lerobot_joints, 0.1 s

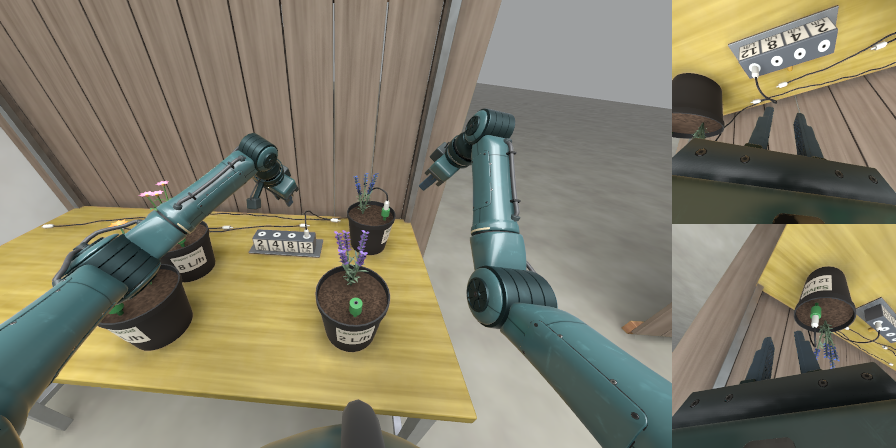R joints 66 -2 4 64 8 -94 -48, 706 -196 289, 59 20 -78, -65 68 -33, 30. L joints 72 27 -52 73 44 -83 4, 682 210 230, 57 2 -82, 40 87 29, 30. Torso joints 401. Base. Camera 117 8 546, 82 7 -57, 9 -100 0
{"right_j1.pos": 66.5, "right_j2.pos": -1.6, "right_j3.pos": 4.3, "right_j4.pos": 64.3, "right_j5.pos": 7.9, "right_j6.pos": -93.9, "right_j7.pos": -48.4, "right_grip.pos": 27, "left_j1.pos": 71.8, "left_j2.pos": 26.9, "left_j3.pos": -52.2, "left_j4.pos": 72.8, "left_j5.pos": 43.9, "left_j6.pos": -83.1, "left_j7.pos": 3.7, "left_grip.pos": 27, "t1.pos": 401.4, "forward.pos": 0.0, "left.pos": 0.0, "turn_left.pos": 0.0}

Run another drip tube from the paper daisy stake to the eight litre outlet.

{"right_j1.pos": 70.5, "right_j2.pos": 1.5, "right_j3.pos": 1.3, "right_j4.pos": 62.4, "right_j5.pos": 8.3, "right_j6.pos": -97.5, "right_j7.pos": -55.3, "right_grip.pos": 27, "left_j1.pos": 78.0, "left_j2.pos": 25.6, "left_j3.pos": -53.9, "left_j4.pos": 68.5, "left_j5.pos": 45.0, "left_j6.pos": -88.9, "left_j7.pos": -4.0, "left_grip.pos": 27, "t1.pos": 401.4, "forward.pos": 0.0, "left.pos": 0.0, "turn_left.pos": 0.0}
